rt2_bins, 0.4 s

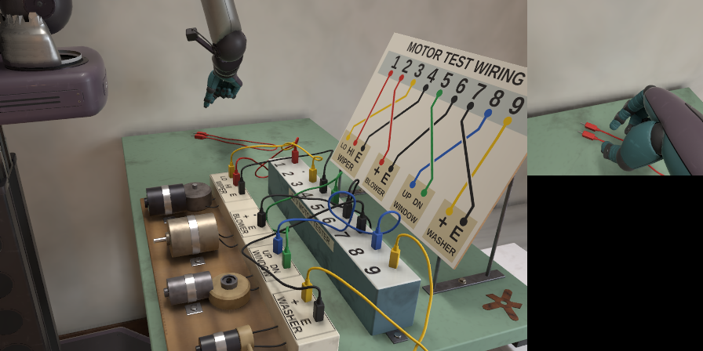R 419 277 128, -36 29 -89, 61 79 1, 8, tips 15 30 124, 15 64 125, 7 43 74, -10 40 66, -21 39 59. Base. Camera 148 -930 489, 30 85 -43, 94 -33 0

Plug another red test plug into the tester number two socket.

0 126 143 77 148 156 126 233 128 128 128 128 128 128 128 128 128 128 128 128 128 128 128 128 128 128
